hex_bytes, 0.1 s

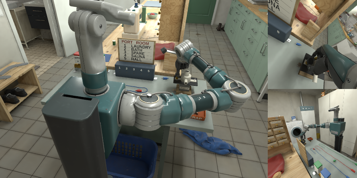R 262 551 938, 0 100 0, 31 0 95, 13, tips 14 27 124, 16 67 125, 6 43 66, -10 40 59, -22 40 54. Base. Camera 1558, 0 58 82, 100 0 0

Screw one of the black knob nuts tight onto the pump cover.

8048067FD8057F45BEDEC800800800800800800800800800800800800800800800800800800
